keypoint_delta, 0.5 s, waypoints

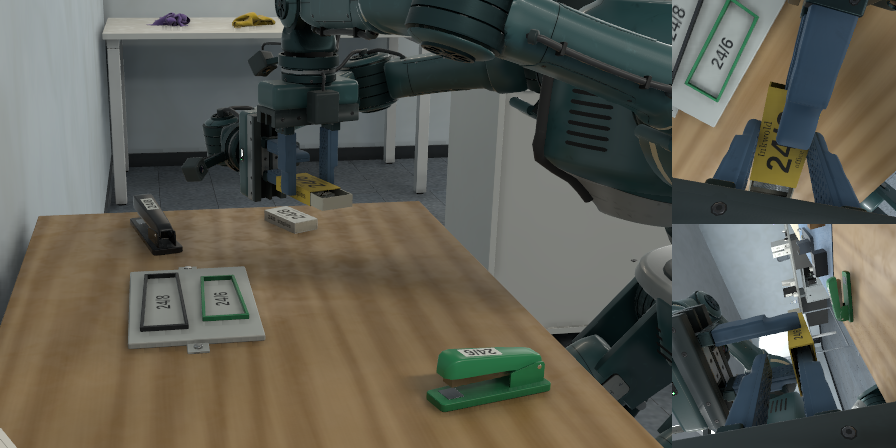R -42 286 1147, 50 -1 -86, 0 100 -1, 24. L -29 294 1122, 0 100 -1, 86 1 51, 41. Base. Camera 445, 0 29 96, 100 -1 0

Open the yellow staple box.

R465501559500500499500500499 L501507499497500498503500505 B500500500
